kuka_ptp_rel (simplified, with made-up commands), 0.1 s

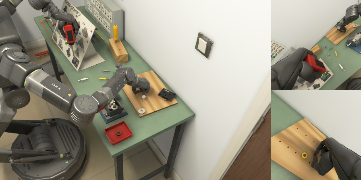R joints 59 57 -70 92 48 -53 43, 558 -330 23, 0 0 -100, 100 -1 0, 1, tips 18 34 106, 18 57 108, 6 44 64, -10 42 58, -22 41 52. L joints 117 21 -85 132 80 -92 101, 321 0 284, 0 1 -100, -98 17 0, 36, tips 15 -19 124, 21 -70 125, 4 -70 125, -13 -68 121, -27 -67 109. Torso joints 286. Base. Camera 47 -1082 992, 37 58 -72, 86 -51 3

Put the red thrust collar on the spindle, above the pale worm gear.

R: PTP_REL {A1 0.50, A2 1.40, A3 0.60, A4 2.37, A5 0.66, A6 -1.48, A7 0.28}
R: GRIP(0.0)
L: GRIP(20.6)
